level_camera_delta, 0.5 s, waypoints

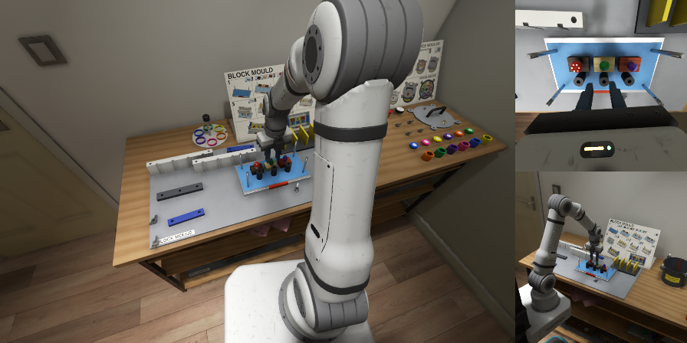R 55 560 523, 0 100 0, 92 0 39, 30. Base. Camera 678, 0 77 63, 100 0 0

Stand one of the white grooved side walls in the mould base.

R406472540499402500505 B501500500
